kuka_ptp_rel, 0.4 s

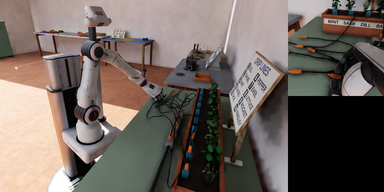R joints -94 6 122 -77 41 132, 131 602 808, -11 50 -86, 98 21 0, 5, tips 24 47 155, 25 86 157, 9 61 106, -14 57 94, -30 56 84. Torso joints 306. Base. Camera 882 -432 1420, -60 68 -43, 74 67 3

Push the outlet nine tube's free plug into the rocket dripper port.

PTP_REL {A1 0.16, A2 0.80, A3 0.48, A4 -1.50, A5 -0.72, A6 2.15}
